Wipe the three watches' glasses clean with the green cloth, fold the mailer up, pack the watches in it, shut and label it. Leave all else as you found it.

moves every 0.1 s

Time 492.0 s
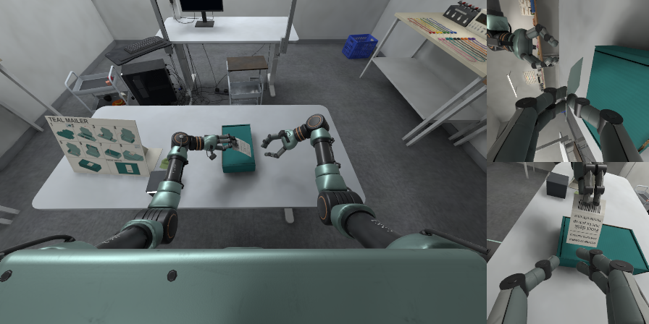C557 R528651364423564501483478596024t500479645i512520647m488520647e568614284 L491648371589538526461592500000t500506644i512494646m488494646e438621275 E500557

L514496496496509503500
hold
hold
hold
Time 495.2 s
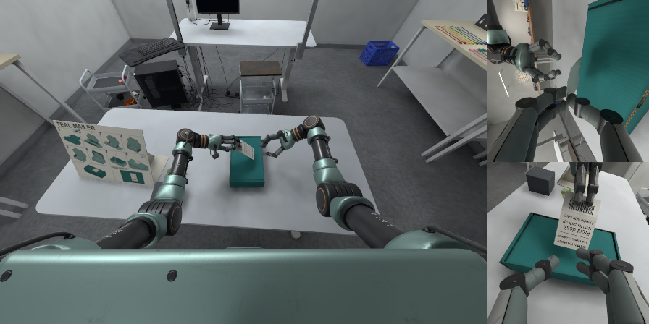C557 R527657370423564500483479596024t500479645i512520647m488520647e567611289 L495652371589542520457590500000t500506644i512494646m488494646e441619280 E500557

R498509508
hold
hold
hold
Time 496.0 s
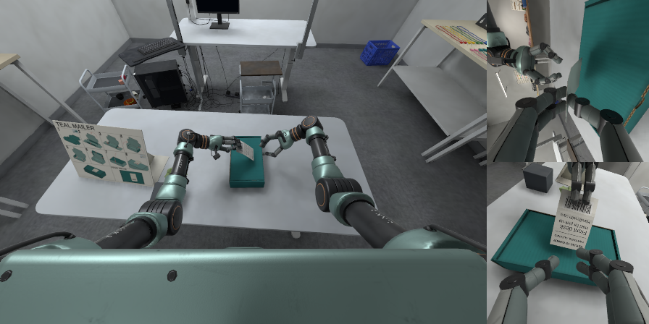C557 R527659371423564501483479596024t500479645i512520647m488520647e566608291 L495653371588543520456590500000t500506644i512494646m488494646e442618280 E500557

R500498499
hold
hold
R495502499500500499500 L504508498500500501500
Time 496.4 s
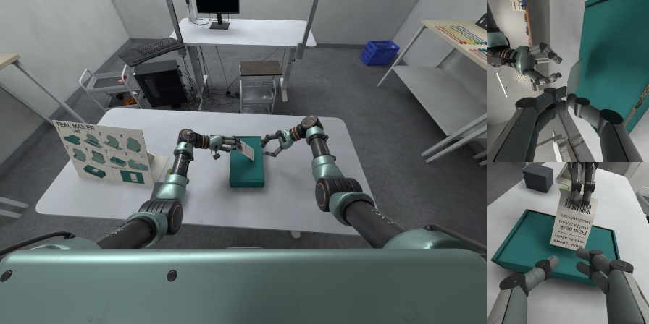C557 R527658371423564501483479596024t500479645i512520647m488520647e566608291 L495653371588543520456590500000t500506644i512494646m488494646e442618280 E500557

R490505499500500497500 L508517498
R487506499500500497500 L507521499500500502500
R487506499500500497500 L503519499
R487506498500500497500 L499517499500500502500
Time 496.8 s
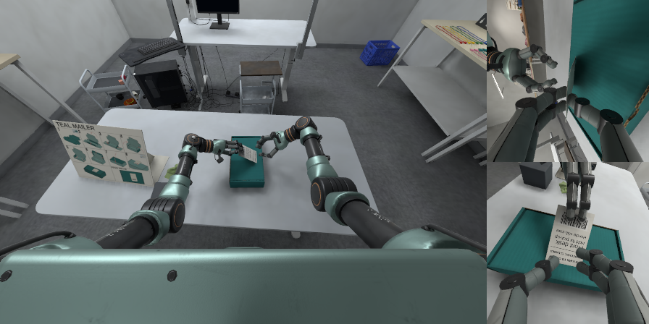C557 R522662371426567501482479596024t500479645i512520647m488520647e563608292 L497661371587545520454589500000t500506644i512494646m488494646e443617281 E500557

R487506498500500497500 L496515499
R487506498500499497500 L494513499
R487507499500499497500 L495511498
R488510499500500498500 L498506499
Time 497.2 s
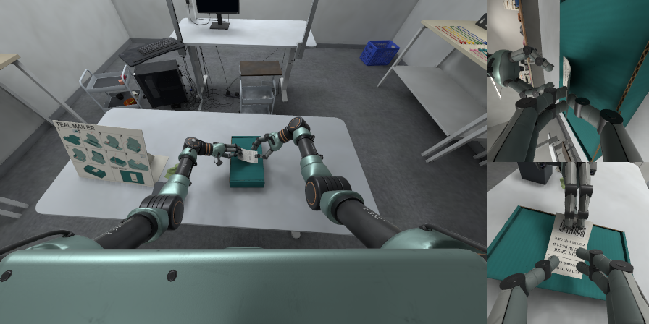C557 R517664371429570500480480596024t500479645i512520647m488520647e559608293 L495667371587546520453589500000t500506644i512494646m488494646e443616283 E500557

R489514498
R491514499 L500499499
R493512499
R495510499
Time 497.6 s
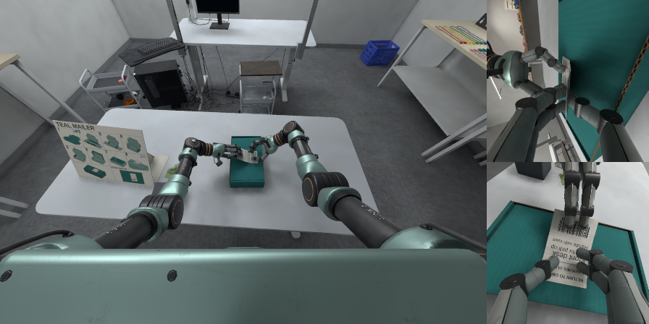C557 R513670371429571500481481596024t500479645i512520647m488520647e556605295 L495667371587546520453588500000t500506644i512494646m488494646e442616283 E500557

R497507498 Lt500491496i500509496m500509496
R499505498 Lt500497499i500503499m500503499
R500504498 Lt500501500i500499500m500499500
Lt500502500i500498500m500498500
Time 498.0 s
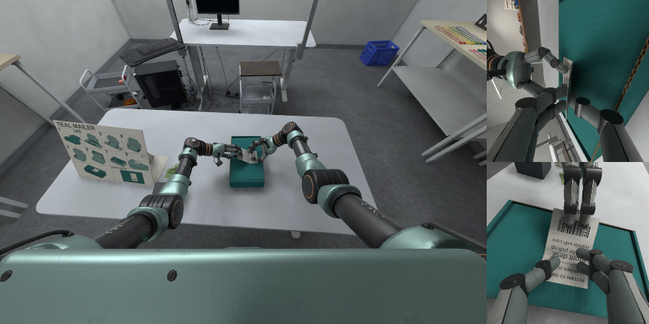C557 R513671372429570500481481596023t500480645i512520647m488520647e556604297 L495667372587546520453588500000t500507645i512493647m488493646e442616284 E500557

Lt500503500i500496500m500497500
Lt500504500i500495500m500496500
Rt500498501 Lt500509500i500493500m500494500
Lt500509501m500495500
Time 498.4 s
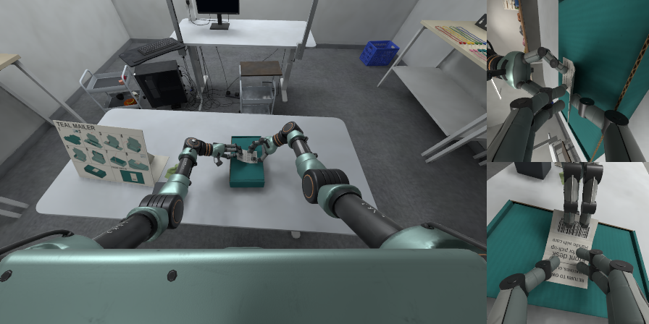C557 R513671372429570500480481596023t500480645i512520647m488520647e556604297 L495667372587546520453588500009t500514645i512487646m488488646e442616284 E500557

Lt500509501m500496500
Rt500498502 Li500498500
hold
Rt500497502
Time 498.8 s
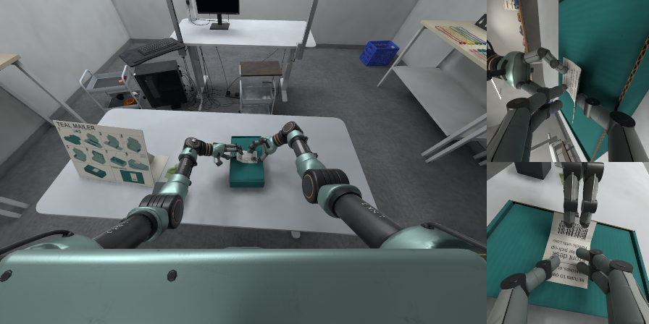C557 R513671372429570500480481596023t500480645i512520647m488520647e556604297 L495667372587546520453588500019t500521646i512485646m488485646e442616284 E500557

hold
Lt500499500
Lt500498500
hold
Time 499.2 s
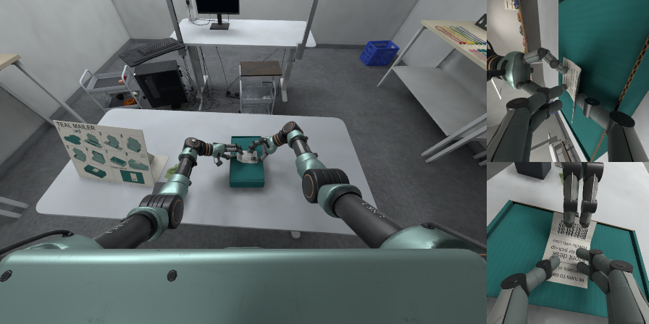C557 R513671372429570500481481596023t500480646i512520647m488520647e556604297 L495667372587546520453588500018t500519646i512485646m488485646e442616284 E500557

Rt500496501 Lt500498500
L497499500t500498500
L493499500t500498500
L491499500
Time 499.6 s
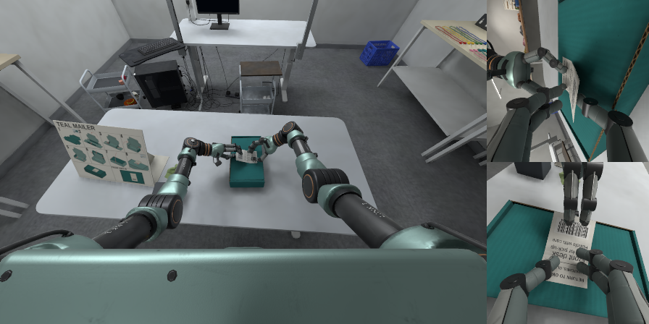C557 R512671372429570500481481596023t500480645i512520647m488520647e556604297 L494667372587546520453589500017t500518646i512485646m488485646e442616284 E500557

L490499500t500498500
R501504497501500499500 L489499500
Rt500495502 L488499500
L486498500
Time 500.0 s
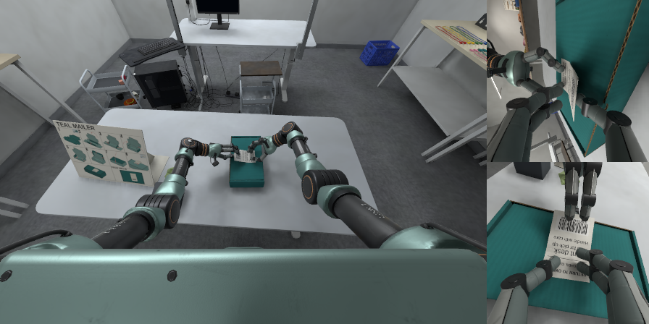C557 R512671372429570500481480596022t500481645i512520647m488520647e556604296 L491667371587545520454589500016t500518647i512485646m488485646e440616284 E500557

L483498500t500497498
Rt500494502 L483499499t500499499
Rt500493502 L485500499
L491499499t500501500
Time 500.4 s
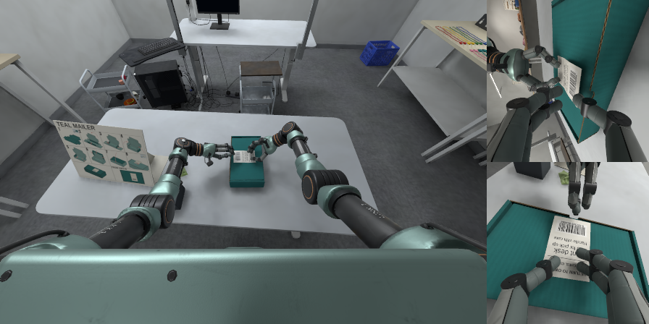C557 R512671372429570500481480596022t500480645i512520647m488520647e556604296 L484667372587546520453588500014t500516645i512485646m488485646e437616284 E500557

L496499499
hold
Rt500492502
hold
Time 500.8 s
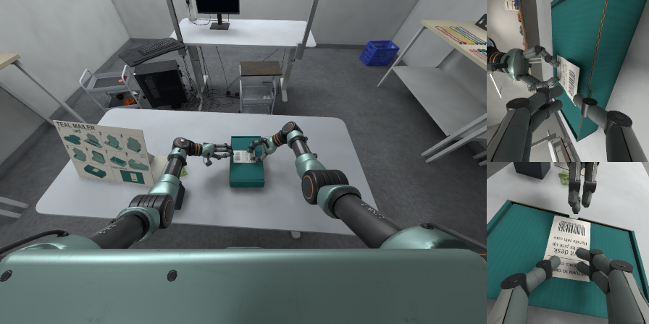C557 R512671372429570500481480596022t500480645i512520647m488520647e556604296 L484667371587546520453588500015t500516645i512485646m488485646e436616284 E500557

hold
Rt500492502
L502499499
Rt500491502
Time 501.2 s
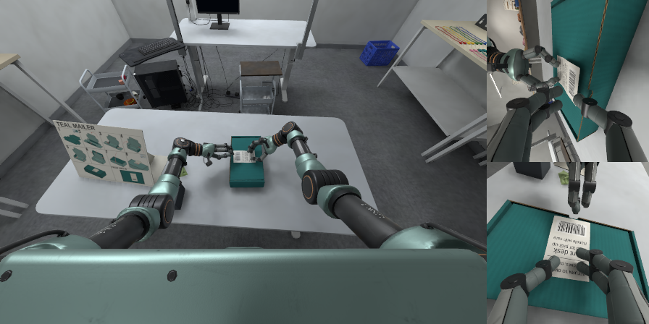C557 R512671372429570500481480596023t500480645i512520647m488520647e556604296 L484667371587546520453588500015t500516645i512485646m488485646e436616284 E500557

hold
hold
R502501496 L489501499500500503500
R503499496 L479505499500500505500
